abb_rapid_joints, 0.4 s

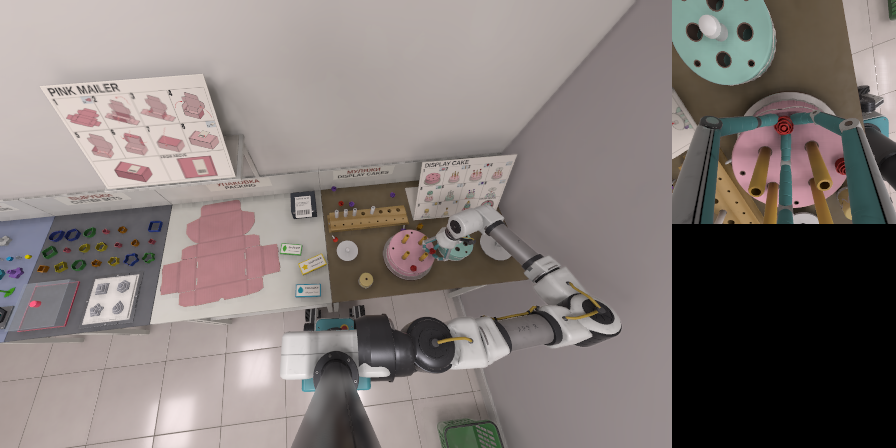R joints 86 88 -102 109 -96 74 67, 373 -431 95, 0 0 -100, -71 71 0, 19, tips 0 -15 196, 13 8 198, -13 11 197. Torso joints 408. Base. Camera 42 -8 1112, 42 -1 -91, -3 -100 0
MoveAbsJ [86.2,88.1,-102.3,108.7,-95.8,73.8,66.6], vmax, fine, tool0;
g_MoveTo 18.8;
Set_thumb [0.0,-14.9,196.4];
Set_index [12.8,8.5,197.8];
Set_middle [-13.1,11.0,197.4];
Set_torso [408.5];
Set_base [0.0,0.0,0.0];

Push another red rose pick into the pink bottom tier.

MoveAbsJ [86.0,88.0,-102.1,108.8,-95.9,74.3,66.8], vmax, fine, tool0;
g_MoveTo 26.3;
Set_thumb [0.0,10.9,186.3];
Set_index [-20.8,-12.4,180.1];
Set_middle [20.1,-11.9,180.0];
